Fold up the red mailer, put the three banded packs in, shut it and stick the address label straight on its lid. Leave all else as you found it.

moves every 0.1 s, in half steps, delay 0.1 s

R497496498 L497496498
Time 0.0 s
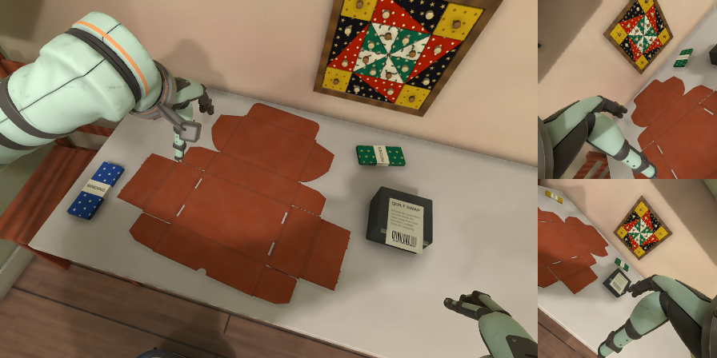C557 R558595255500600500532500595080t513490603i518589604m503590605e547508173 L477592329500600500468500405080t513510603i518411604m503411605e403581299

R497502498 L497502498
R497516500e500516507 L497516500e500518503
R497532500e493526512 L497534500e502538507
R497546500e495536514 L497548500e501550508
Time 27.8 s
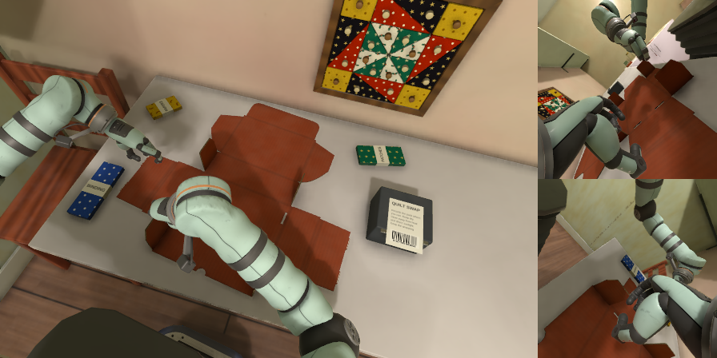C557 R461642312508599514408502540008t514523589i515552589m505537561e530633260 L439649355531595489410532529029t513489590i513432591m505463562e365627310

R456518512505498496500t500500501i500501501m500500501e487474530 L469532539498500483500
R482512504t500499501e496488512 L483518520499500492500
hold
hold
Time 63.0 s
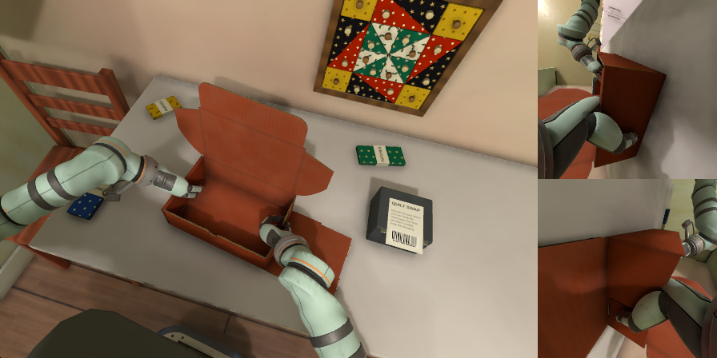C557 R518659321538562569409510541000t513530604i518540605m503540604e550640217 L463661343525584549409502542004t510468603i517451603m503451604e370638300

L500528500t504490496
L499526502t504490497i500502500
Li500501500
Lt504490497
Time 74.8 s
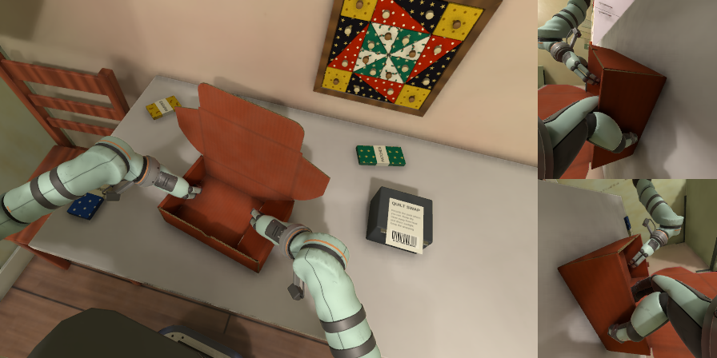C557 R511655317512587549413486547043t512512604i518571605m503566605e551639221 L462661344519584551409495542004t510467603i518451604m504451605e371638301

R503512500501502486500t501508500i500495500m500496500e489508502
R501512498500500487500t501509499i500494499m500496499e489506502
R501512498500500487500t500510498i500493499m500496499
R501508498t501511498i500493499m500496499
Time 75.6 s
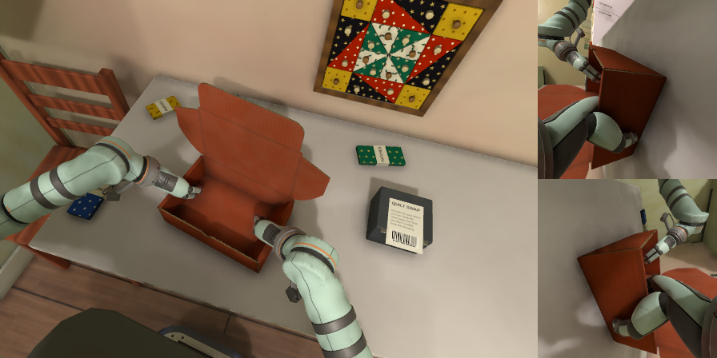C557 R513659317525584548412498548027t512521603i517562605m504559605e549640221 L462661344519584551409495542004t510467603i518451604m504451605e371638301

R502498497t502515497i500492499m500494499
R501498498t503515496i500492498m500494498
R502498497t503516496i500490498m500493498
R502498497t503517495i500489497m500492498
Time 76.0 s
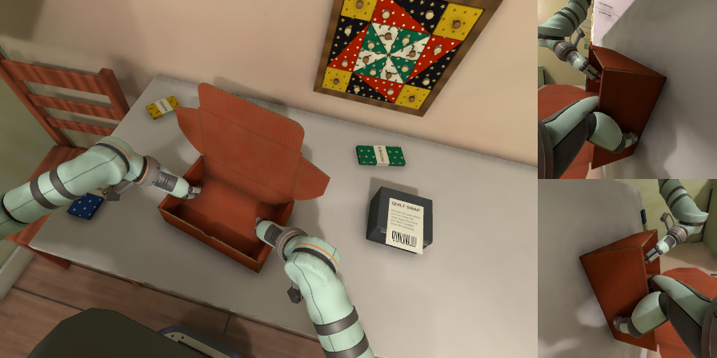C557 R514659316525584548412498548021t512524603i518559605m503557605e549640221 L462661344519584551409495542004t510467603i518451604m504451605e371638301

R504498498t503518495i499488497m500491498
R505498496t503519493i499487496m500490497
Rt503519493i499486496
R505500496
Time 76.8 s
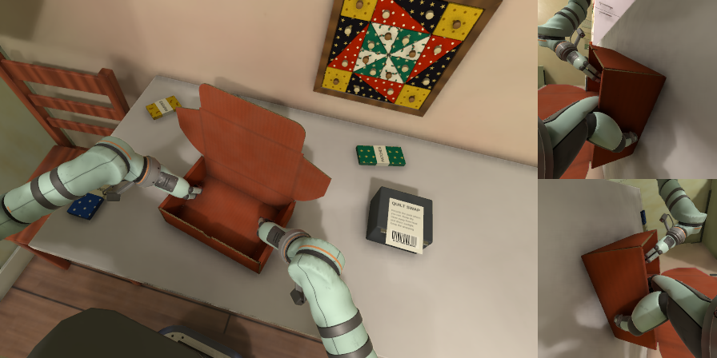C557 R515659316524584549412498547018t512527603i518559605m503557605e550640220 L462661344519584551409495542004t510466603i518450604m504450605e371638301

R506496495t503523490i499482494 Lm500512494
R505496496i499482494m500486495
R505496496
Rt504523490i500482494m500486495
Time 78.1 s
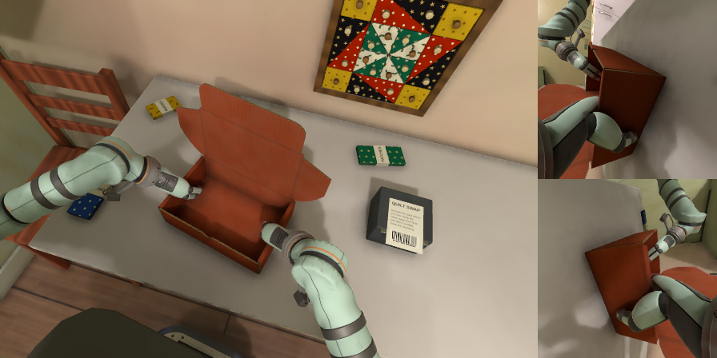C557 R516659315524584549412498548003t513534602i518550604m504550605e551639219 L462661344519584551410495542004t510466603i518450604m504450605e371638301

R500524500t502510496i500493497
R500530500t503509497i500495498m501491496
R502530501t504511496m500495498
R503528500t504511496i500496499m500496499
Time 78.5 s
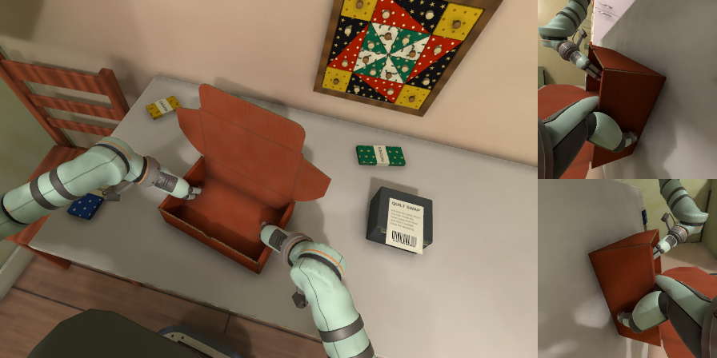C557 R516661315524584549412498548004t510532603i517549603m504549604e550640218 L462661343519584551409495542004t510466603i518450604m504450605e371638301

Rt504511496i500497499
Rt504510497
Ri500497499
Rt503507498i500498500m500497499 Lt504482491i499509497m500509496
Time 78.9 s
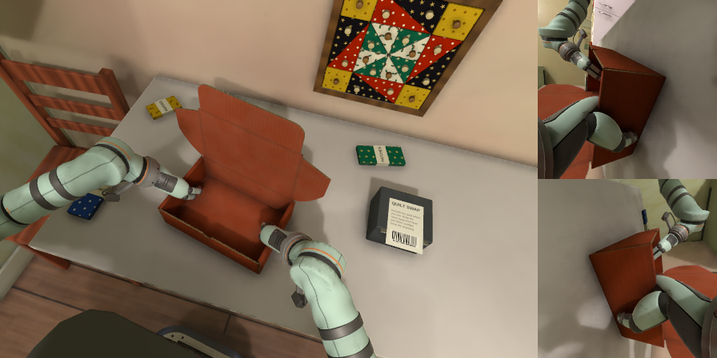C557 R516661315524585547412498548005t510532603i517549603m504550605e550640219 L462661343519584551409495542004t510466603i518450604m504450605e371638301

R504516501t501503499i500499500m500499500 L498498503498504496500t501494498i500503499m500503499
R506508499t500500499i500501500m500501500 L496498505498506493500t500501500i500499500m500499500
R506502499t500499500i500501500m500501500 L494498505496506492500t500501500
R506494499t500498500i500502500m500502500e496504492 L494494505497508490500t500502500i500498500m500498500
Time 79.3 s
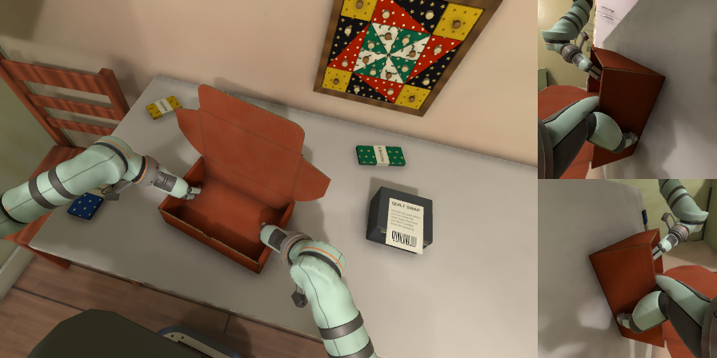C557 R516661315524585547412498548007t510531603i518550604m503551605e551639219 L462661343522584549410497544006t510467603i518449604m503449605e371638301

R503484500t500497500i500502499m500502499e498502496 L495486504t500502500i500498500m500498500
R498472499t500493500i500506500m500506499 L498472499t500507500i500494500m500495499
R495456496499500502500t502492501i500508500m500506499 L499454494496500499500t501514501i500486501m500488500
R493444492493502502500t502493501i500507501m500505500 L500440490492498504500t502519501i500481501m500484500
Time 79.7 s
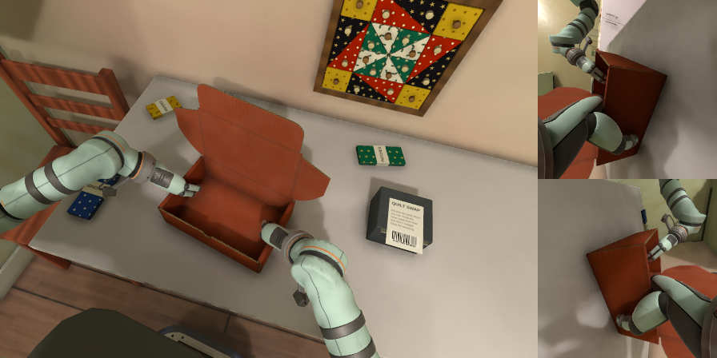C557 R516658315525584548412499548014t510528603i518554604m503554605e551639219 L462658344526584548412501547012t510470603i518445604m503445605e369636302

R492432491489502504500t502495501i500503501m500502501 L498426489488498506500t502521501i500480500m500483500
R493424490487504508500i500499501 L492420487486496509500t502521500i500482500m500483500
R500432487487508508500t501498501e528464533 L472434491483496510500t501516500m500488500e484450538
R507448480488514509500 L448454496481494508500e466456519
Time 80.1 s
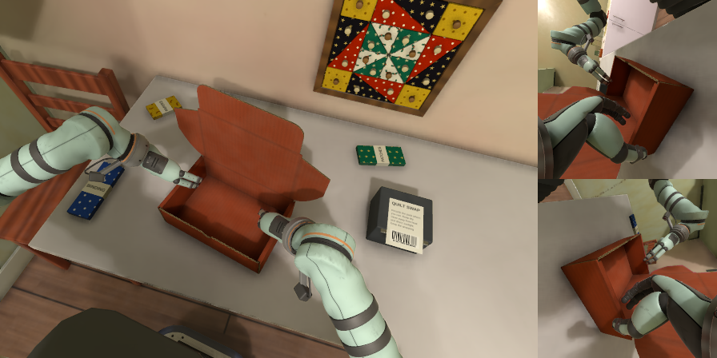C557 R515644313523588541413499550026t512521604i518560605m503559605e558632227 L461643342521589541411500545057t512493605i518422605m503426605e368627312

R515470474492522511500 L422476502478494509500i500501500m500497500e444460498
R524486468493528512500 L402494504478494509500e432462482
R528496466495530514500 L395510504478494509500e430468470
R529498464496532512500 L398520504478494509500e437472468
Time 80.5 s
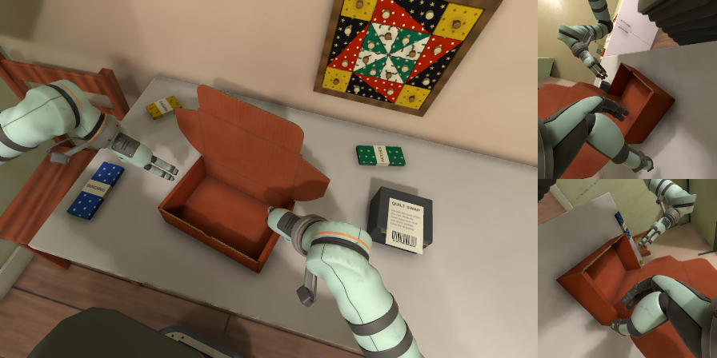C557 R518637308521593531422496563027t512520605i518559605m503559605e562628225 L445638342513595528409501541072t512503604i518418606m503419605e356618312

R531498465494532511500 L401532506478494509500e446480465
R532498467493530512500 L405542507478492509500
R532498467495530514500 L409552505480494510500
R531498465496532512500 L415556504483494510500
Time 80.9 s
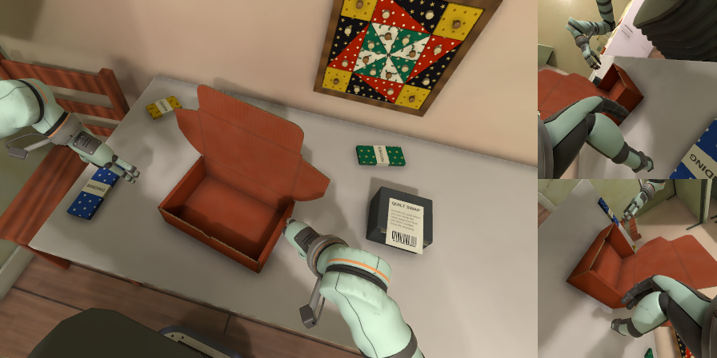C557 R525637300518596522440492580027t512520605i518559605m503559605e563628215 L423645343506599512407501536072t512503604i518418605m503418605e344613304

R529498464494532511500 L428552504487494508500
R528498466494530511500 L443544503488496506500
R527498470494526511500 L467524501
R522498477497520508500e497498473
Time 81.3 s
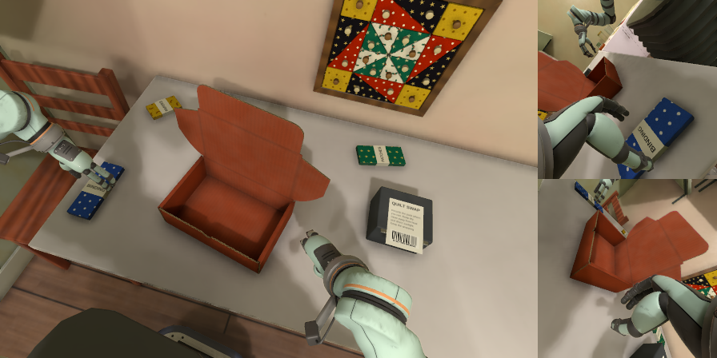C557 R531637292513598515462491592027t512520605i518559605m503559605e564626205 L407656343501600501405501532072t512503604i518418605m503418605e339612298

R514498485498512503500e495502486
hold
hold
R498498499500500500500
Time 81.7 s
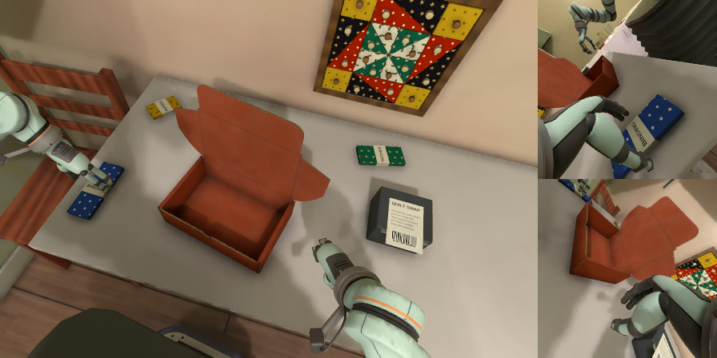C557 R534637289511599512471491595027t512520605i518559605m503559605e564626201 L405657343500600500405500532072t512503604i518418605m503418605e338612298

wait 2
R501498498
hold
L502498497
R500498497
hold
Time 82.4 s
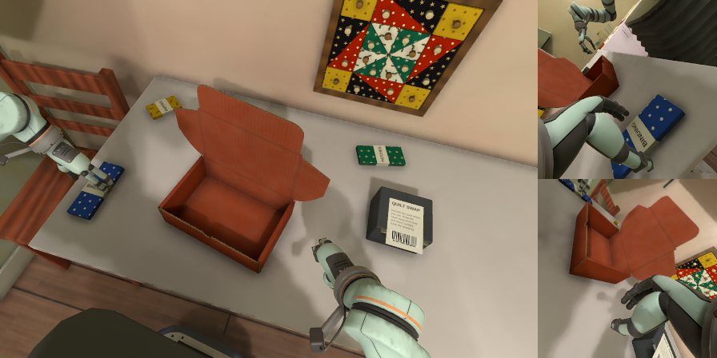C557 R534637289511599512471492595027t512520605i518559605m503559605e564626201 L406657343500600500405500532072t512503604i518418605m503418605e338612298

L498496499
R501498498 L500502497500498500500t500494500i500505500m500505500
L502514497500496500500t500489500i500511500m500511500
R500498497 L502524497500494500500t500488500i500511500m500512500
L502526497500494500500t500488500i500511500m500512500
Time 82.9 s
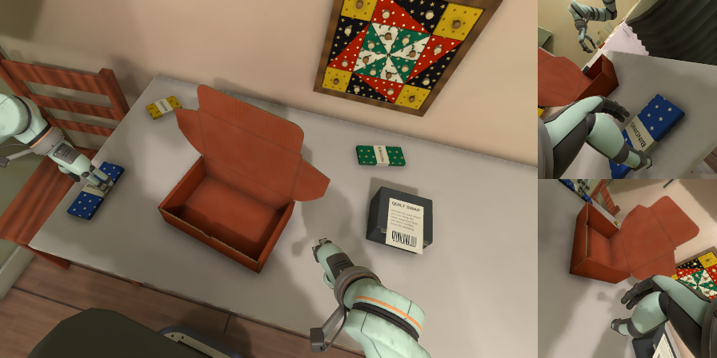C557 R534637289511599512471492595027t512520605i518559605m503559605e564626201 L406659343500600500405500531062t513498605i518423606m503423605e339613297

L501518496500496500500t500489500i500503500m500506500
L501508496t500497500i500501500m500501500
Lt501490499i500504499m500502499
Lt502484499i500509500m500504499
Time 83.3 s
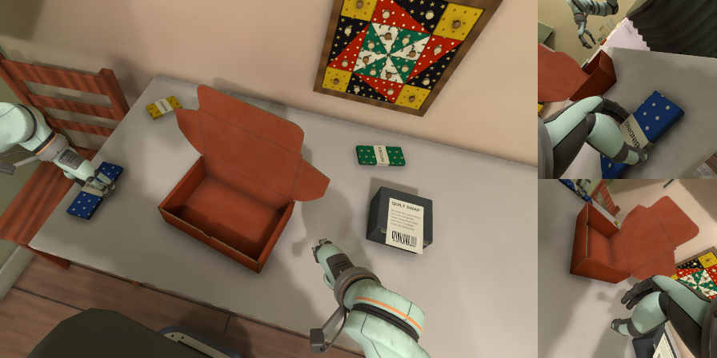C557 R534638289511599512471491595027t512520605i518559605m503559605e564626201 L406663343500600500404500528051t512493605i518429606m503429606e339616296

Lt502482498i500510499m500505499
L500500497t502481498i500511499m500507499
L500488497t502482498
L500464497e495488506
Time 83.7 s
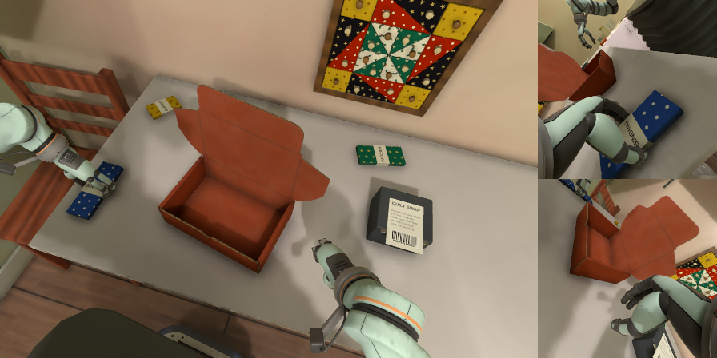C557 R534638289511599512471492595027t512520605i518559605m503559605e564626201 L406663343500600500404500528049t512492604i518430605m503430605e339616296

L501458498
L500476497
L498492499
hold
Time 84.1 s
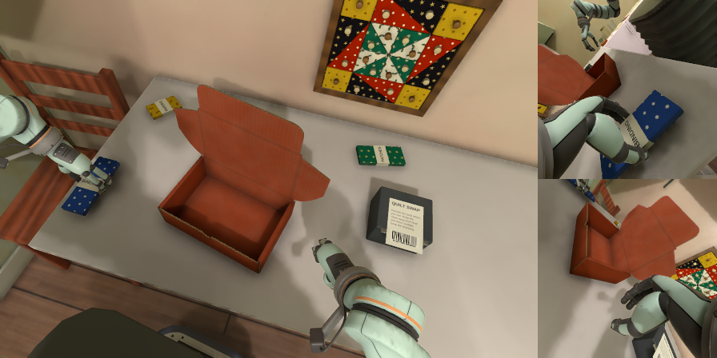C557 R534638289511599512471491595027t512520605i518559605m503559605e564626201 L406657343500600500404500528049t513492604i518430605m503430605e338613297

hold
L522478494500490500500
L546458489500478500500
L562448487500470500500
L572444484500466500500
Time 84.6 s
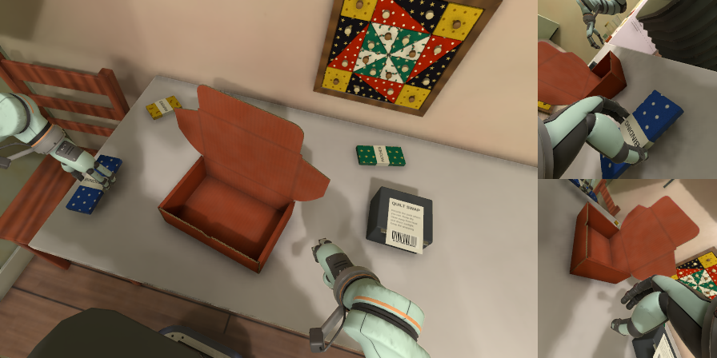C557 R534638289511599512471492595027t512520605i518559605m503559605e564626201 L411653342500600500402500520049t513492604i518430605m503430605e338612298

L575448483500464500500e520494527
L576454484501464498500e527500530
L576462484501462498500e534504535
L575468483500462497500
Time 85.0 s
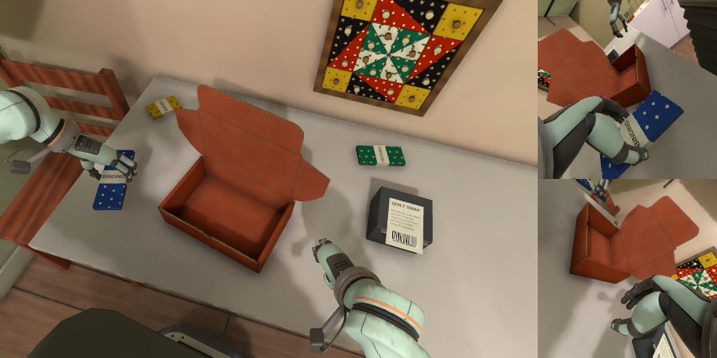C557 R534637289511599512471492595027t512520605i518559605m503559605e564626201 L427643339499600500400499493049t513492604i518430605m503430605e342610304

L575476483500464497500
L575482483500464500500
L575488483500464500500
L575492483500464497500e578526536
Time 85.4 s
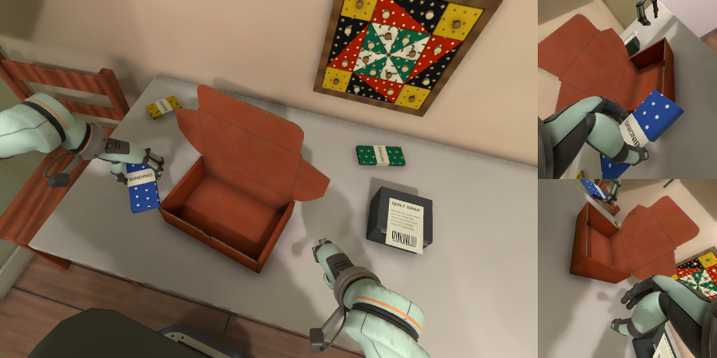C557 R534638289511599512471492595027t512520605i518559605m503559605e564626201 L444638336499600500406499466049t513492604i518430605m503430605e353611313

L575496483500462497500e586528532
L575496483500462500500e592520531
L575496483500464500500e597514527
L575496483501464498500
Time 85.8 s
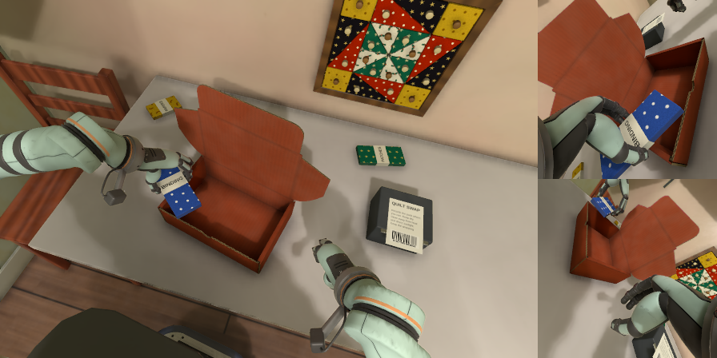C557 R534638289511599512471492595027t512520605i518559605m503559605e564626201 L461637332499600500419499441049t513492604i518430605m503430605e371616321

L573496482501464498500
L573496482501464498500
L569502484501466498500
L561512485498470499500
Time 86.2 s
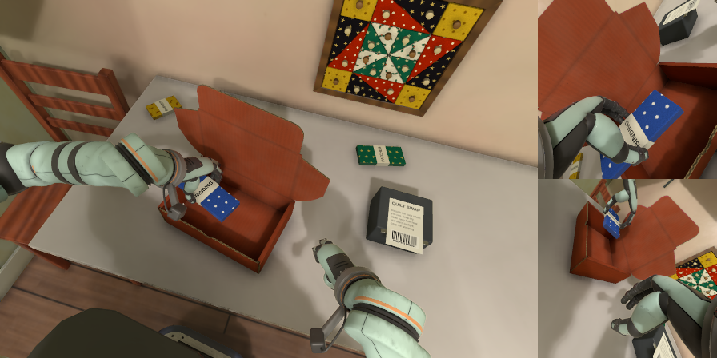C557 R534638289511599512471492595027t512520605i518559605m503559605e564626201 L478637329499600500439500421049t513492604i518430605m503430605e394617325

L540536490498478499500
L518560493501488498500
L502572497
L497574500
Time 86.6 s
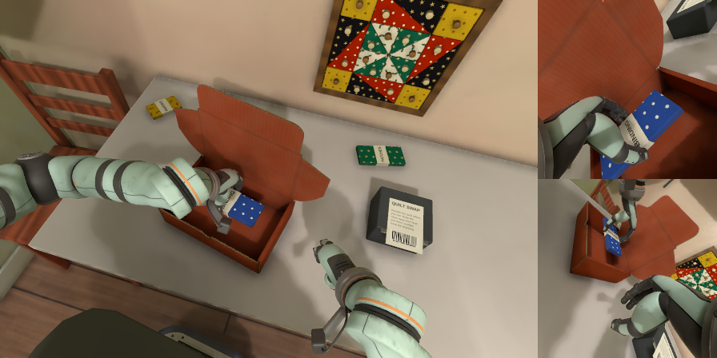C557 R535638289511599512471491595027t512520605i518559605m503559605e564626201 L488646327499600500453500412049t513492604i518430605m503430605e406621321

L497562500
L497544498
L497528498
L498518499
